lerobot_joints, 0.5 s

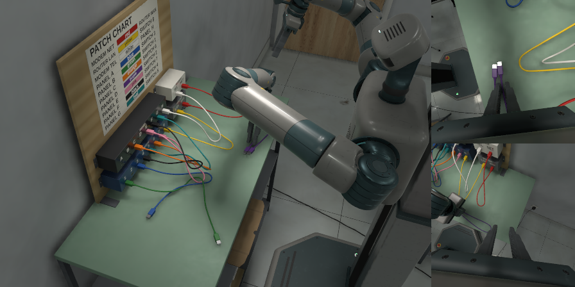R joints 100 83 -69 127 -79 98 -149, 454 -436 270, 30 8 -95, 26 -97 0, 34. L joints 102 -17 -114 89 -76 75 2, 452 -173 19, 3 20 -98, 99 -15 0, 13. Torso joints 633. Base. Camera 211 977 1054, 24 -70 -67, -94 -34 2
{"right_j1.pos": 99.9, "right_j2.pos": 83.1, "right_j3.pos": -68.7, "right_j4.pos": 126.9, "right_j5.pos": -79.0, "right_j6.pos": 98.4, "right_j7.pos": -149.2, "right_grip.pos": 26, "left_j1.pos": 102.3, "left_j2.pos": -17.3, "left_j3.pos": -114.1, "left_j4.pos": 88.6, "left_j5.pos": -75.8, "left_j6.pos": 74.7, "left_j7.pos": 1.6, "left_grip.pos": 10, "t1.pos": 632.6, "forward.pos": 0.0, "left.pos": 0.0, "turn_left.pos": 0.0}

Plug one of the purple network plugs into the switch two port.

{"right_j1.pos": 99.9, "right_j2.pos": 83.1, "right_j3.pos": -68.7, "right_j4.pos": 126.8, "right_j5.pos": -79.0, "right_j6.pos": 98.4, "right_j7.pos": -149.2, "right_grip.pos": 26, "left_j1.pos": 101.6, "left_j2.pos": -17.0, "left_j3.pos": -114.2, "left_j4.pos": 89.0, "left_j5.pos": -76.9, "left_j6.pos": 74.3, "left_j7.pos": 2.1, "left_grip.pos": 0, "t1.pos": 632.4, "forward.pos": 0.2, "left.pos": 0.0, "turn_left.pos": 0.0}
